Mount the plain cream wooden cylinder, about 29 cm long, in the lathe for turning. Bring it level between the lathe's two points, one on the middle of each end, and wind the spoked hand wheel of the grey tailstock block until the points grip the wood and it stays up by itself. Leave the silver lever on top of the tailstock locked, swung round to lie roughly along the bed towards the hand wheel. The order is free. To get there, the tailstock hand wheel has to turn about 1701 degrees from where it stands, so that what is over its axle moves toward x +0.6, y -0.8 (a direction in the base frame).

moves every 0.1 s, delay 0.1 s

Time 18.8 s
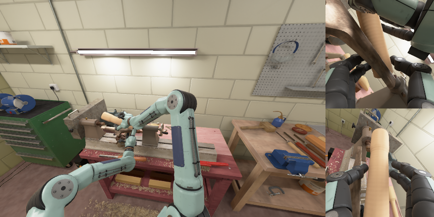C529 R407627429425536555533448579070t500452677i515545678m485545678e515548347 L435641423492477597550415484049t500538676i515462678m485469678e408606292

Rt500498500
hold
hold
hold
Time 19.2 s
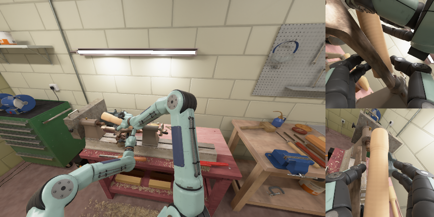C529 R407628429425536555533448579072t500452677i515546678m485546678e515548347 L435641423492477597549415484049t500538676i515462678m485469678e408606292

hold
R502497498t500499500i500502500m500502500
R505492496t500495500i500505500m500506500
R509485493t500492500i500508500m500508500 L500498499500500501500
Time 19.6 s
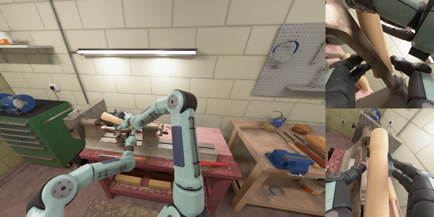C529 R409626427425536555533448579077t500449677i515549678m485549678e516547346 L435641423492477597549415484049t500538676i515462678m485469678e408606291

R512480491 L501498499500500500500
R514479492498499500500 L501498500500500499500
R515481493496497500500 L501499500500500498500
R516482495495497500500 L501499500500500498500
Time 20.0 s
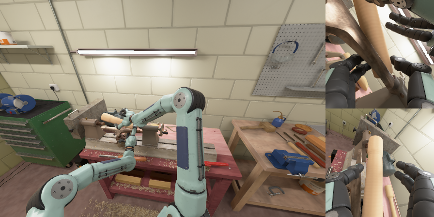C529 R415617424424538552531451581087t500444677i515554678m485554678e523543340 L436641423491477597546412484049t500538676i515462678m485469678e408606292

R513486496495497500500 L501499500500500499500
R507491497496497500500 L501498500500500500500
R505496499497498500500 L500499500500500500500
R505496500497499500500e509502501 L500499500500500500500
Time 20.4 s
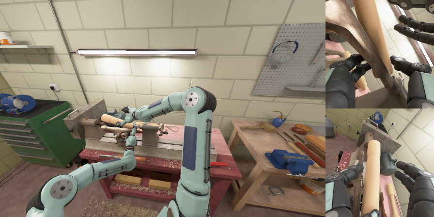C529 R418614423422541548529455585088t500444677i515554678m485554678e531543339 L436641423490478597543411485049t500538676i515462678m485469678e408606291

R504496499497498500500e508502501 L501499499500500500500
R503496499497498500500 L501498499500500500500
R504497500497498500500 L501499500500500500500
R505496501e508503502 L500498500500500500500
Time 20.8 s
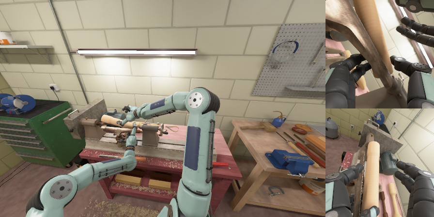C529 R420613424421543545527458587088t500444677i515554678m485554678e534544339 L436641423489479597541410485049t500538676i515462678m485469678e407606291

R505495500498498500500e505500499 L501498500500500500500
R505496500497498500500e500498497
R505496499496498500500e497496495 L501499500500500500500
R508494500495497500500 L500499499500500498500
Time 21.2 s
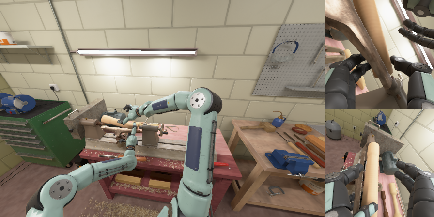C529 R422611424420544541525462589088t500444677i515554678m485554678e535544338 L436641424489480597539409485049t500538676i515462678m485469678e408606291

R512491500493496499500 L501499499500500497500
R515490500491495499500 L502499500500500496500
R515490500491495499500 L502498500499500495500
R515490501492495499500 L502498500499500493500
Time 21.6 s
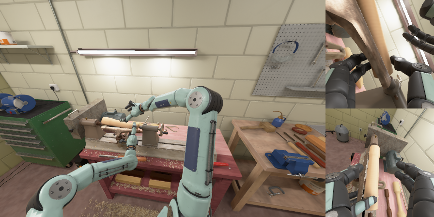C529 R428607424418550529518474595088t500444677i515554678m485554678e533542336 L437641423487482598529405487049t500538676i515462678m485469678e407606291

R512491500493496499500 L502498500499500493500
R508494499495497499500 L502499500499499495500
R504497499 L501499500500499497500
L501499500500500498500
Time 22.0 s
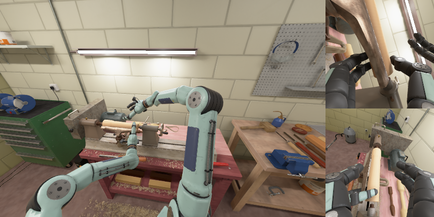C529 R431605424418552523514479597088t500444677i515554678m485554678e533542336 L438641424484485598520403488049t500538676i515462678m485469678e407606291

R500499500
hold
hold
hold
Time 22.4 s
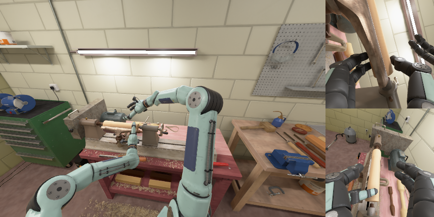C529 R431605424418552523514479597088t500444677i515554678m485554678e533542336 L438641424485485598519402488049t500538676i515462678m485469678e407606291

hold
L500498499
hold
L499498500
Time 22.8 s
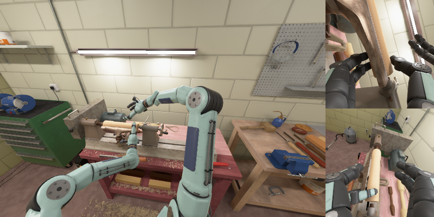C529 R431605424418552523514479597088t500444677i515554678m485554678e533542336 L438641424485485598519403488049t500538676i515462678m485469678e407606291

L499498500
hold
hold
hold
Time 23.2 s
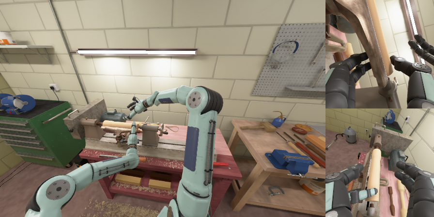C529 R431605424418552523514479597088t500444677i515554678m485554678e533542336 L437641424485485598519403488049t500538676i515462678m485469678e407606291

L499498500
hold
L498499500500501501500
L498499500
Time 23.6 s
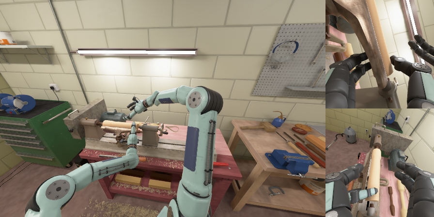C529 R431605424418552523514479597088t500444677i515554678m485554678e533542336 L437641424485486598518402488049t500538676i515462678m485469678e406606291

L497499500
L498498500501500502500
L498498500
L498499500
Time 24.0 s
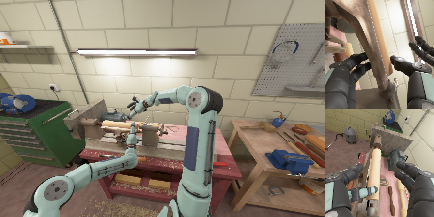C529 R431605424418552523514479597088t500444677i515554678m485554678e533542336 L436641424485485598518402488049t500537676i515462678m485469678e405606291

L498499500
L498499500
L498498499
L498498499
